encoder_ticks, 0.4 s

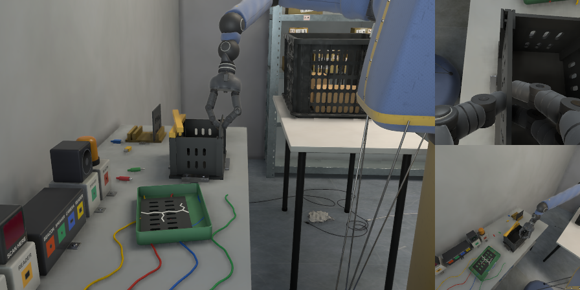R joints 100 46 -113 125 -47 1 162, 619 -66 149, 2 45 -89, 100 6 6, 0, tips 0 -11 175, 15 11 177, -15 11 177. Torso joints 814. Base. Camera 410 1340 516, 15 -94 -30, -99 -16 0
3184,2567,761,3467,1518,2062,3894,0,0,-11,175,15,11,177,-15,11,177,814,0,0,2048

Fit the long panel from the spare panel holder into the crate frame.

3160,2565,755,3459,1530,2042,3876,0,0,16,159,15,-11,166,-15,-11,166,814,0,0,2048
